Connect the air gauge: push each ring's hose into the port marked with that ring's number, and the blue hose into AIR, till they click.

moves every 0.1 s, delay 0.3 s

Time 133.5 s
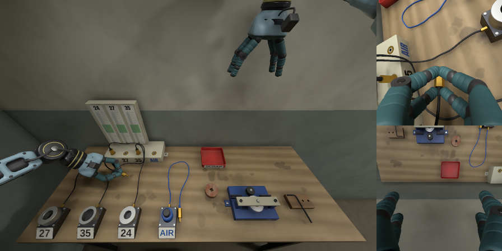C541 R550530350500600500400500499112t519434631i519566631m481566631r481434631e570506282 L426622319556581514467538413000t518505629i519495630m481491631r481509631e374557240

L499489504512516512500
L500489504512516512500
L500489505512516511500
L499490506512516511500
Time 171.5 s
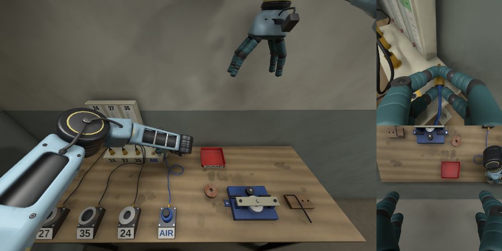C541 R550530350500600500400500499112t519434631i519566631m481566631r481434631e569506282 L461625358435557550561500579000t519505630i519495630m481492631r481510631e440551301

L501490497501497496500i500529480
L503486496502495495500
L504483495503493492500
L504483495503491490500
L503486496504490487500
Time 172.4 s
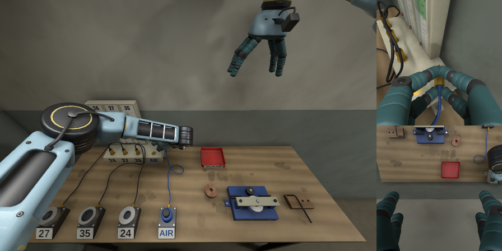C541 R550530350500600500400500499112t519434631i519566631m481566631r481434631e569506282 L463618356439566544548486587000t519505630i519495630m481492631r481509631e435546301

L502493495505487485500
L502493495504488485500
L502493495504488485500
L502492495505488485500
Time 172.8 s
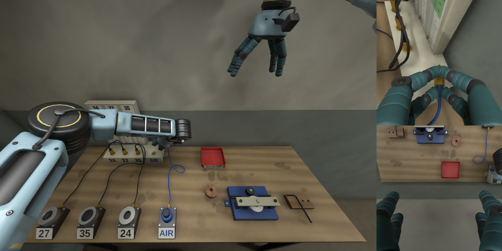C541 R550530350500600500400500499112t519434631i519566631m481566631r481434631e570506282 L464616355444573540533475591000t519505630i519495630m481492631r481509631e432546300

L501492495505487485500
L501493495505487485500
L502493496504487485500
L502493496504488485500
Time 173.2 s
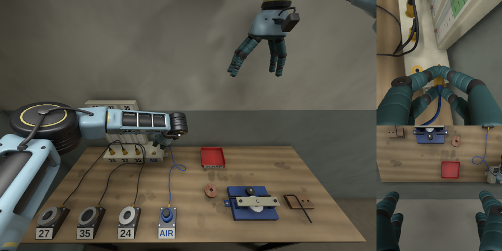C541 R550530350500600500400500499112t519434631i519566631m481566631r481434631e570506282 L465614353453580537515466593000t519505630i519495630m481492631r481509631e427545299

L502493495504488485500
L501494495505488485500
L500495495505487485500
L499496494505487486500
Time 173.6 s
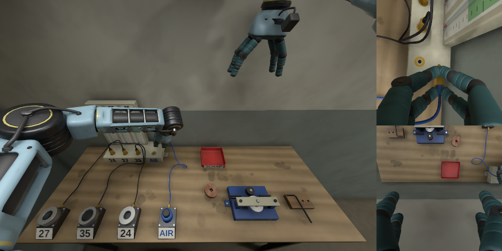C541 R550530350500600500400500499112t519434631i519566631m481566631r481434631e570506282 L466611352462586534494461592000t519505630i519495630m481492631r481509631e422545298

L497497494504487486500
L495499494504488485500
L494501494504488485500
L494501494505488485500
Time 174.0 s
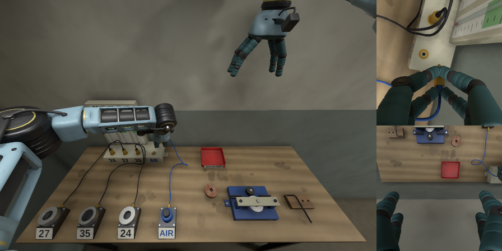C541 R550530350500600500400500499112t519434631i519566631m481566631r481434631e570506282 L466610350474590535470458586000t519505630i519495630m481492631r481509631e414546295

L494501494505488485500
L493501494505487485500
L494502494504487485500
L494502494504487485500
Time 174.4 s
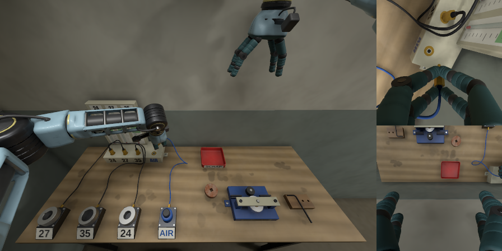C541 R550530350500600500400500499112t519434631i519566631m481566631r481434631e570506282 L464610349483592536453460579000t519505630i519495630m481492631r481509631e408548292

L494502493504488485500
L494502493505488485500e481506485
L494501494505488485500e481504484
L494501494505488485500
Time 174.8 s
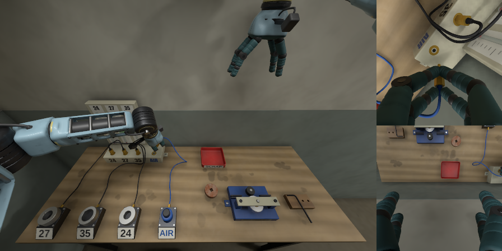C541 R550530350500600500400500499112t519434631i519566631m481566631r481434631e570506282 L463611347494592540435466569000t519505630i519495630m481492631r481509631e401550288

L494502494504488485500
L494502493504488485500
L493503493504488485500
L492504494505488486500
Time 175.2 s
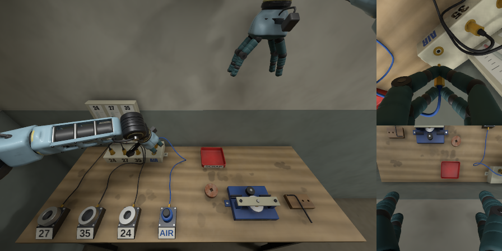C541 R550530350500600500400500499112t519434631i519566631m481566631r481434631e570506282 L460612345506589545420477555000t519505630i519495630m481492631r481509631e393552281

L491506495504489487500
L490508497504490489500
L490509497503492491500
L492508498502494493500
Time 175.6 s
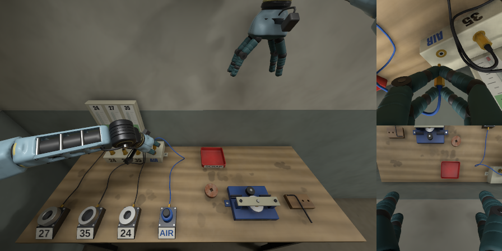C541 R550530350500600500400500499112t519434631i519566631m481566631r481434631e570506282 L458613344513585551411488543000t519505630i519495630m481492631r481509631e388555276

L494506498
L497503499501498498500
L499501499
hold
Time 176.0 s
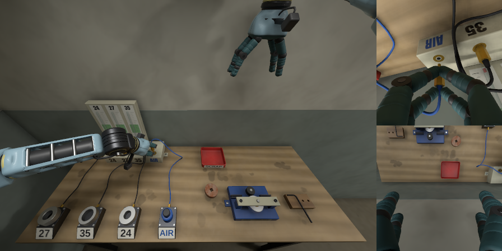C541 R550530350500600500400500499112t519434631i519566631m481566631r481434631e570506282 L455616344517582555406496534000t519505630i519495630m481492631r481509631e384557270

hold
hold
hold
L501499499
hold
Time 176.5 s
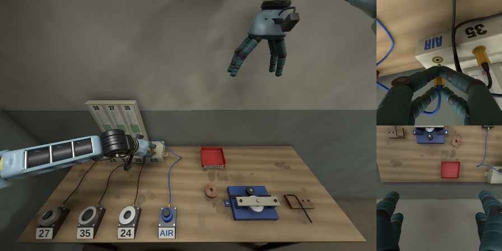C541 R550530350500600500400500499112t519434631i519566631m481566631r481434631e570506282 L455616344517582555406497533000t519505630i519495630m481492631r481509631e384558269

hold
L501499499
L501500499500500499500
L501502499
L501505499501500499500
L501507498501500499500
L501508498
L501507498
L501505499
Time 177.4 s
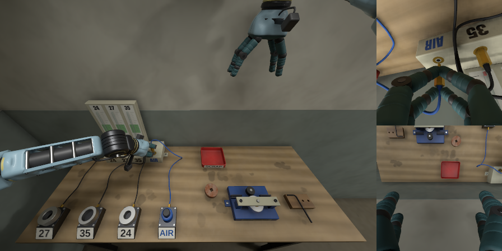C541 R550530350500600500400500499112t519434631i519566631m481566631r481434631e570506282 L455618344518581556406498533000t519505630i519495630m481492631r481509631e384559269

L501503499
hold
hold
hold
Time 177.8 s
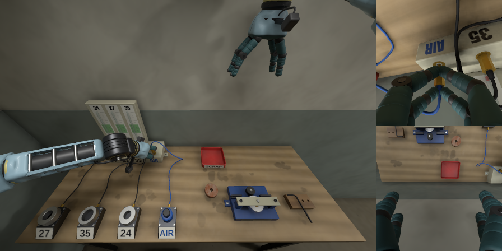C541 R550530350500600500400500499112t519434631i519566631m481566631r481434631e570506282 L455620343518581556406498533000t519505630i519495630m481492631r481509631e384560270

L500501499
L500503499
L500504500
L501505500
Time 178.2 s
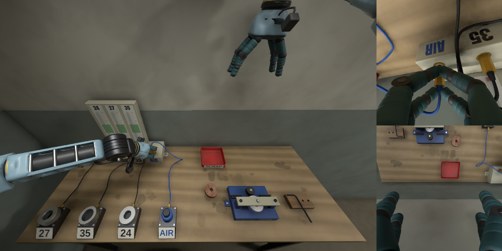C541 R550530350500600500400500499112t519434631i519566631m481566631r481434631e570506282 L455620343518581556406498533000t519505630i519495630m481492631r481509631e384560270

hold
L500504499
hold
hold
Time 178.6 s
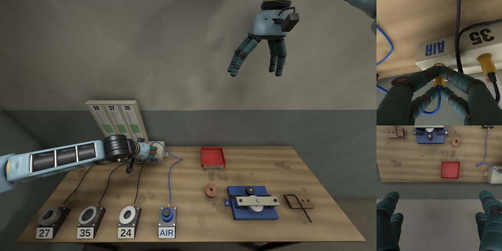C541 R550530350500600500400500499112t519434631i519566631m481566631r481434631e569506282 L455621344518581556406498533000t519505630i519495630m481492631r481509631e384560270

hold
L500502499t500478486i500533475m500535475r500464475
L500504499t500477485i500534474m500536473r500463473
L500505500i500535474m500537473
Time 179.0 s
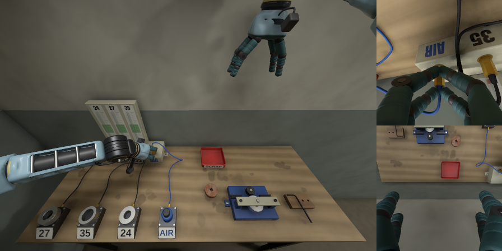C541 R550530350500600500400500499112t519434631i519566631m481566631r481434631e569506282 L455622344518581556406498533000t519505630i519495630m481492631r481509631e384560270

L500506500
L500507500
L500507500
L500507500499500500500
hold
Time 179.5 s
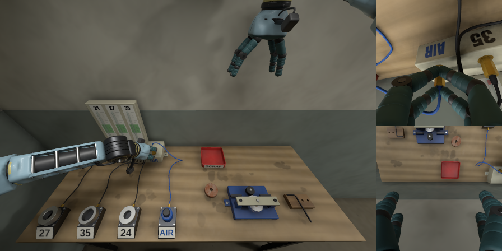C541 R550530350500600500400500499112t519434631i519566631m481566631r481434631e569506283 L455622344519580557406498533000t519505630i519495630m481493631r481509631e384561270

hold
hold
L499508499
L498509500
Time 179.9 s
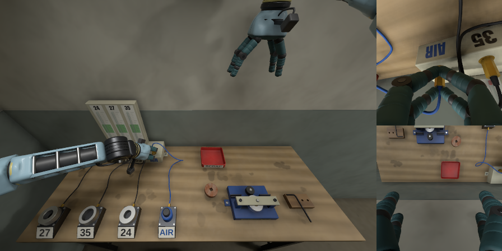C541 R550530350500600500400500499112t519434631i519566631m481566631r481434631e569506283 L455622344519580557406498534000t519505630i519495630m481493631r481509631e384561270

L498510500
L498511500
hold
hold
hold
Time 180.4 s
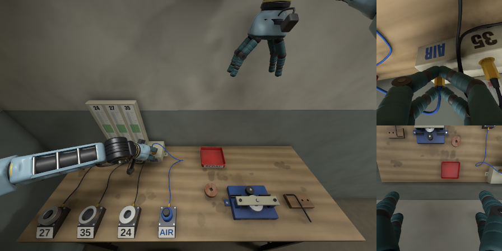C541 R550530350500600500400500499112t519434631i519566631m481566631r481434631e569506283 L455623344519580557406499534000t519505630i519495630m481492631r481509631e384561270

hold
L499505500
L499502500
L499500500e502497503
L500498499e500494502
L500498499
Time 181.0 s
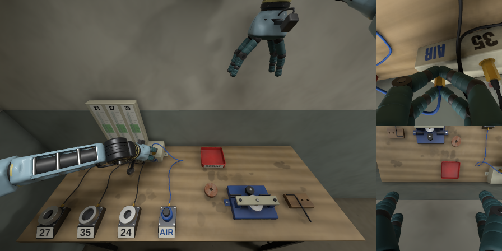C541 R550530350500600500400500499112t519434631i519566631m481566631r481434631e569506283 L455623344519580557406499534000t519505630i519495630m481492631r481509631e384561270

hold
hold
hold
hold
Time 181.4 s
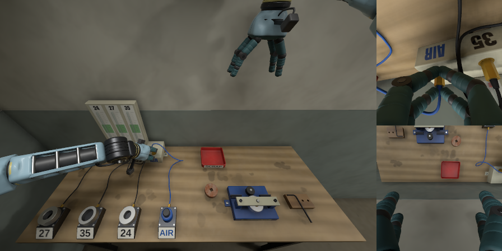C541 R550530350500600500400500499112t519434631i519566631m481566631r481434631e569506282 L455623343519581556406499534000t519505630i519495630m481492631r481509631e384560270

Lt500480488i500532477m500533477r500466477
Lt500492495i500517490m500519489r500480489
Lt500506500i500497499m500500498r500499498
Lt500510501i500489501m500492500r500506500
Lm500492500r500507500
Li500492501m500493500r500507500
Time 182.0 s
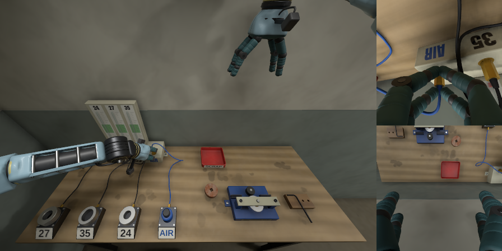C541 R550530350500600500400500499112t519434631i519566631m481566631r481434631e569506282 L455623343519581556406499533000t519506630i519495630m481492631r481509631e384560270

Lt500503500m500497500r500503500
Lt500501500
L500498498m500501500
L499497495
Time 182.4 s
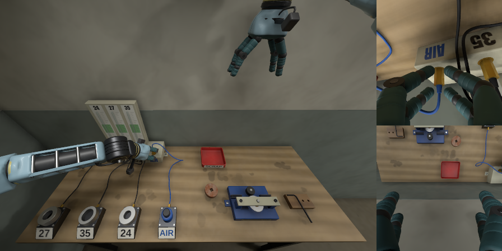C541 R550530350500600500400500499112t519434631i519566631m481566631r481434631e570506282 L455623344519581556406499533013t519515631i519485631m481484631r481516631e384560270

L497493491
L496489485
L495483480t500510500i500490500m500490500r500510500
L495478475
L496472471r500508500
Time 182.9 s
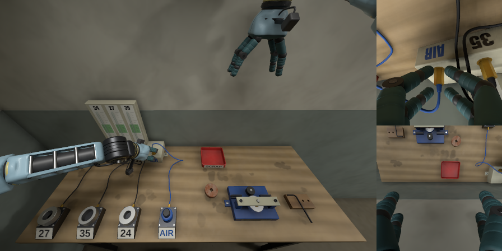C541 R550530350500600500400500499112t519434631i519566631m481566631r481434631e570506282 L454621342519581556406499533014t519515631i519485631m481484631r481516631e383559268

L498467468
L500465468
L502466470
L502471476
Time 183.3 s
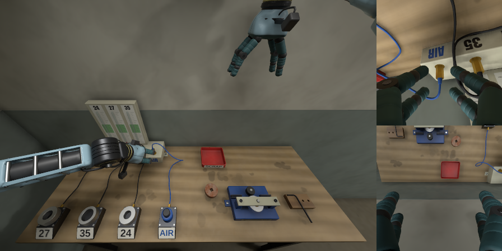C541 R550530350500600500400500499112t519434631i519566631m481566631r481434631e570506282 L453615335519581556406499533032t519524631i519476631m481476631r481525631e380557262

L502478484
L501487490
L501493496
hold
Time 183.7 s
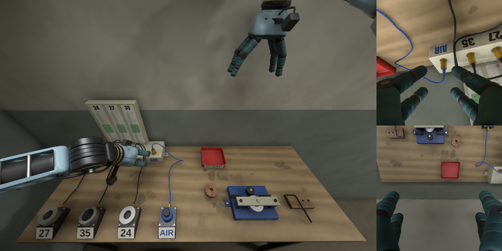C541 R550530350500600500400500499112t519434631i519566631m481566631r481434631e569506282 L453603324519581556406498533034t519525631i519475631m481474631r481526631e377554255

hold
hold
hold
hold
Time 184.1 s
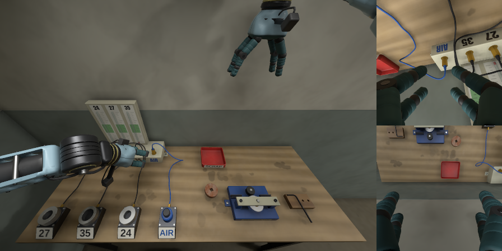C541 R550530350500600500400500499112t519434631i519566631m481566631r481434631e569506282 L453600323519581556406499533034t519525631i519475631m481474631r481526631e376554254

hold
hold
hold
hold
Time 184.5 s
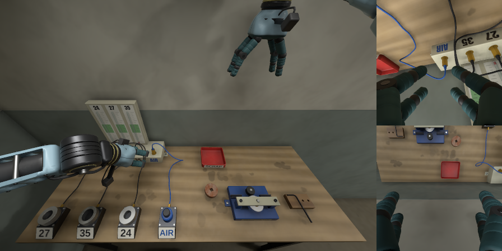C541 R550530350500600500400500499112t519434631i519566631m481566631r481434631e570506282 L453600323519581556406499533034t519525631i519475631m481474631r481526631e376554254

hold
hold
hold
hold
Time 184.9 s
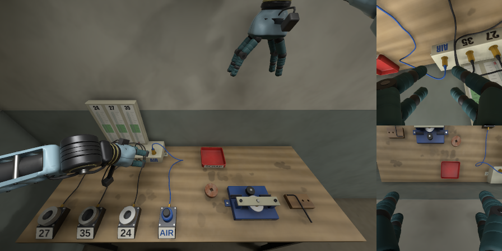C541 R550530350500600500400500499112t519434631i519566631m481566631r481434631e570506282 L453600323519581556406499533034t519525631i519475631m481474631r481526631e376554254

done
